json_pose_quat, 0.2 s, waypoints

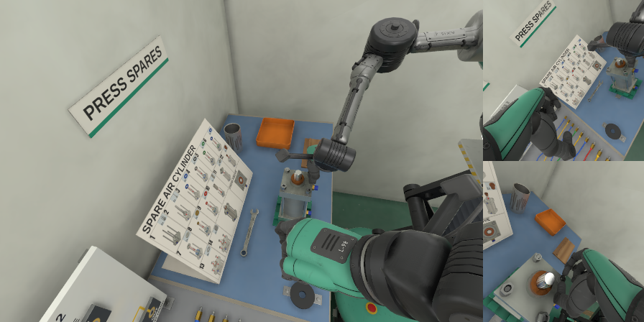R 439 6 184, -1 0 -100, 13 -99 -1, 5, tips 19 32 106, 19 61 108, 7 43 65, -10 40 58, -22 40 53. L 439 323 363, 1 0 -100, -91 42 -1, 32, tips 16 -15 108, 16 -79 108, 6 -43 74, -10 -40 66, -21 -39 59. Base. Camera 475 452 729, 25 -63 -74, -96 -26 -10
{"right": {"position": [0.439, 0.006, 0.184], "rotation": [0.002, -0.998, -0.064, 0.005], "gripper": 0.005, "thumb": [0.019, 0.032, 0.106], "index": [0.019, 0.061, 0.108], "middle": [0.007, 0.043, 0.065], "ring": [-0.010, 0.040, 0.058], "little": [-0.022, 0.040, 0.053]}, "left": {"position": [0.439, 0.323, 0.363], "rotation": [0.005, -0.540, 0.841, -0.002], "gripper": 0.032, "thumb": [0.016, -0.015, 0.108], "index": [0.016, -0.079, 0.108], "middle": [0.006, -0.043, 0.074], "ring": [-0.010, -0.040, 0.066], "little": [-0.021, -0.039, 0.059]}, "base": [0.000, 0.000, 0.000]}

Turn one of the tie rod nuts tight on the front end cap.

{"right": {"position": [0.440, 0.005, 0.182], "rotation": [0.007, -0.910, -0.414, 0.005], "gripper": 0.007, "thumb": [0.018, 0.031, 0.106], "index": [0.018, 0.064, 0.108], "middle": [0.007, 0.043, 0.071], "ring": [-0.011, 0.041, 0.063], "little": [-0.021, 0.038, 0.056]}, "left": {"position": [0.439, 0.322, 0.362], "rotation": [0.003, -0.542, 0.841, -0.002], "thumb": [0.016, -0.014, 0.108]}, "base": [0.001, -0.001, 0.000]}
